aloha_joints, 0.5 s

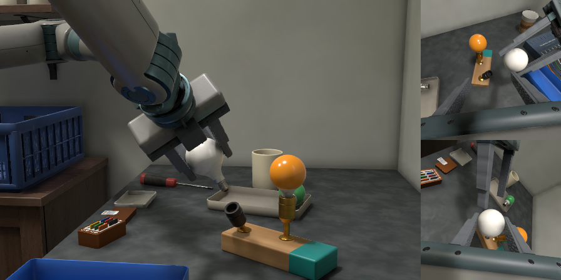R joints 119 8 -132 97 29 3 -132, 660 167 177, 26 76 -60, 84 13 53, 58. L joints 105 64 -105 120 -101 43 35, 650 241 175, 55 -44 -71, -50 -85 14, 97. Torso joints 598. Camera 669 -603 345, 0 98 -17, 100 0 -1
[1.840, 1.111, -1.833, 2.086, -1.770, 0.750, 0.619, 0.76, 2.075, 0.147, -2.312, 1.694, 0.502, 0.056, -2.311, 0.46, 0.598]

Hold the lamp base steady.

[1.712, 1.111, -1.926, 1.946, -1.768, 0.521, 0.229, 0.80, 2.037, 0.114, -2.355, 1.590, 0.481, 0.206, -2.303, 0.38, 0.595]
